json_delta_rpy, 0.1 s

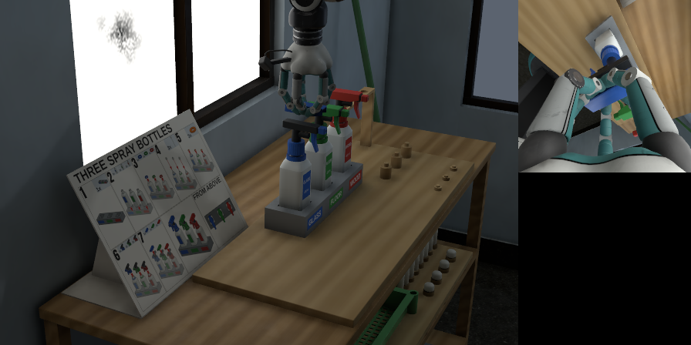R 656 103 297, 2 -5 -100, 3 -100 5, 32, tips 0 -10 140, 10 -10 142, 16 26 145, -16 27 145, -10 -10 143. Base. Camera -51 1645 882, 43 -81 -40, -88 -47 1

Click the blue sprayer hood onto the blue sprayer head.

{"arm": {"position": {"x": 1.6, "y": 1.2, "z": -1.7}, "rotation": {"roll": 0.0, "pitch": 0.2, "yaw": -0.8}, "grip": 0.11}}
